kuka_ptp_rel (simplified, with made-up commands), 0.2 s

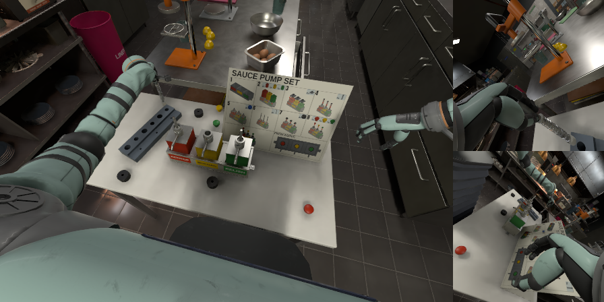R joints 35 69 -29 97 129 -86 -25, 441 -299 287, 0 0 -100, 26 97 0, 44, tips 12 11 105, 18 67 106, 3 67 106. L joints 36 39 -13 67 26 -62 60, 634 458 213, 26 14 -95, -84 -46 -30, 0, tips 13 -31 104, 21 -43 105, 5 -44 105. Torso joints 386. Base. Head 14 57. Camera 70 16 704, 51 13 -85, 24 -97 0

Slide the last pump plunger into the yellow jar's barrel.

R: PTP_REL {A1 -0.07, A2 0.08, A3 0.06, A4 0.14, A5 0.01, A6 0.05, A7 0.02}
R: GRIP(44.2)
L: PTP_REL {A1 -5.05, A2 3.84, A3 0.91, A4 11.72, A5 6.83, A6 -0.75, A7 -4.94}
